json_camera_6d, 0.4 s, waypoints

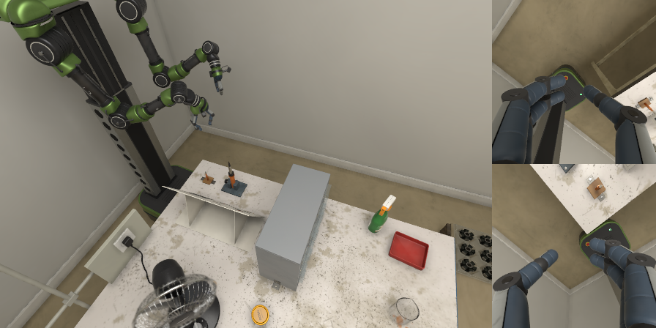R -215 -202 1327, 10 66 74, -87 43 -26, 41, tips 0 -30 146, 12 28 147, -12 28 147. L -153 -437 1529, 9 66 74, 29 70 -66, 23, tips 0 20 145, 12 -19 146, -12 -19 146. Base. Camera 1915, -10 -66 -74
{"right": {"position": [-0.215, -0.202, 1.327], "rotation": [0.491, 0.617, -0.615, -0.865, 0.426, -0.263], "gripper": 0.041, "thumb": [0.000, -0.030, 0.146], "index": [0.012, 0.028, 0.147], "middle": [-0.012, 0.028, 0.147]}, "left": {"position": [-0.153, -0.437, 1.529], "rotation": [0.953, -0.276, 0.126, 0.289, 0.697, -0.656], "gripper": 0.023, "thumb": [0.000, 0.020, 0.145], "index": [0.012, -0.019, 0.146], "middle": [-0.012, -0.019, 0.146]}, "base": [0.000, 0.000, 0.000]}

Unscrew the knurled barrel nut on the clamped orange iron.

{"right": {"position": [-0.214, -0.202, 1.327], "rotation": [0.491, 0.617, -0.615, -0.866, 0.426, -0.264], "gripper": 0.042, "thumb": [0.000, -0.030, 0.146], "index": [0.012, 0.029, 0.147], "middle": [-0.012, 0.029, 0.147]}, "left": {"position": [-0.152, -0.437, 1.529], "rotation": [0.953, -0.275, 0.127, 0.289, 0.697, -0.656], "gripper": 0.023, "thumb": [0.000, 0.021, 0.145], "index": [0.012, -0.020, 0.147], "middle": [-0.012, -0.020, 0.147]}, "base": [0.028, 0.084, -0.155]}
